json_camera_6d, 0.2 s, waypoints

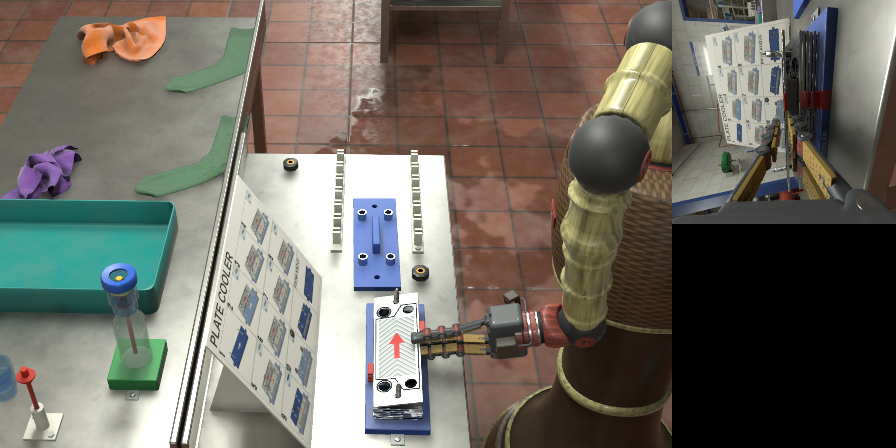R 155 210 1662, -97 14 18, 23 74 63, 12. Base. Camera 2160, -1 -76 -65
{"arm": {"position": [0.155, 0.210, 1.662], "rotation": [0.042, -0.652, 0.757, 0.226, 0.744, 0.628], "gripper": 0.012}, "base": [0.000, 0.000, 0.000]}

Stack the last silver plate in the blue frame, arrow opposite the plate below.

{"arm": {"position": [0.157, 0.208, 1.660], "rotation": [0.041, -0.648, 0.761, 0.477, 0.682, 0.555], "gripper": 0.012}, "base": [0.000, 0.000, 0.000]}
